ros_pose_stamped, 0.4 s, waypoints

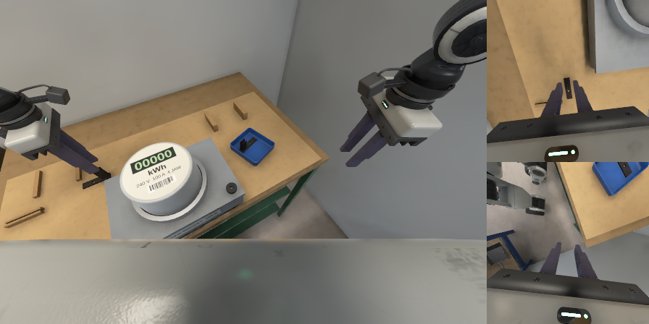R 373 -267 142, 1 0 -100, 100 -1 1, 35. L 380 426 89, 0 -1 -100, -86 -51 1, 28. Base. Head 0 57. Camera 139 0 475, 54 0 -84, 0 -100 0
right_pose: {position: {x: 0.3732, y: -0.2675, z: 0.1416}, orientation: {x: 0.709, y: 0.705, z: 0.003, w: 0.001}}
right_gripper: {position: 0.0345}
left_pose: {position: {x: 0.3801, y: 0.4265, z: 0.0888}, orientation: {x: 0.869, y: -0.495, z: -0.001, w: 0.004}}
left_gripper: {position: 0.0278}
base: {forward: 0.0000, left: 0.0000, turn_left: 0.000}
head: {pan: -0.001, tilt: 1.002}

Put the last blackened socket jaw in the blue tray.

right_pose: {position: {x: 0.3733, y: -0.2678, z: 0.1414}, orientation: {x: 0.709, y: 0.705, z: 0.003, w: 0.001}}
left_pose: {position: {x: 0.3789, y: 0.4354, z: 0.0829}, orientation: {x: 0.868, y: -0.497, z: -0.002, w: 0.001}}
head: {pan: -0.002, tilt: 1.000}
